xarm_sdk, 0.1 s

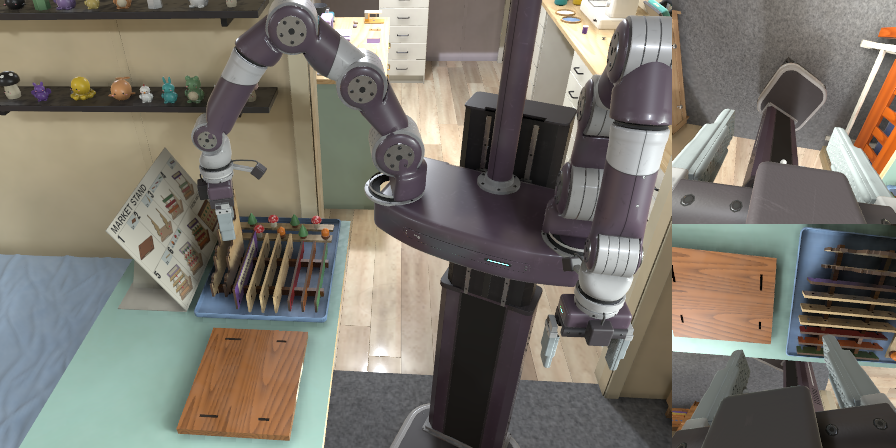R 261 -501 329, 0 1 -100, -75 -66 0, 75. L 269 250 314, 0 0 -100, 43 -90 0, 94. Base. Camera 999 246 1054, -69 -43 -59, -51 86 -4
right.set_servo_cartesian([260.6, -500.5, 329.2, -179.7, 0.6, -48.6])
right.set_gripper_position(678)
left.set_servo_cartesian([268.5, 250.1, 314.2, -179.8, 0.1, 25.8])
left.set_gripper_position(850)
base.move(0.0, 0.0, 0.0)

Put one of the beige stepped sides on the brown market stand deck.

right.set_servo_cartesian([248.7, -512.8, 316.6, -180.1, 0.0, -58.1])
right.set_gripper_position(651)
left.set_servo_cartesian([268.7, 250.0, 314.3, -179.7, 0.1, 25.7])
base.move(0.1, 0.0, 0.0)
